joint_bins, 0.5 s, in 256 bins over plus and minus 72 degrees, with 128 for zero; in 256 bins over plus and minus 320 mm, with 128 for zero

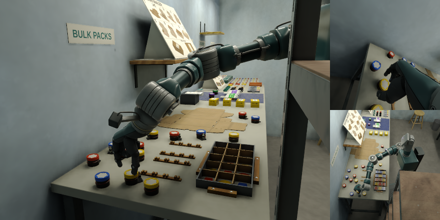R joints 78 -9 -98 60 -134 92 -69, 606 141 64, 2 -1 -100, 79 -61 2, 30, tips 15 16 125, 15 78 126, 6 44 74, -10 40 66, -21 39 60. Torso joints 696. Base. Camera 427 739 367, 11 -97 -23, -99 -11 -3

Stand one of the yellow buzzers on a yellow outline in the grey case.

124 137 134 140 121 133 128 80 128 128 128 128 128 128 128 128 128 128 128 128 128 128 128 128 128 128 128
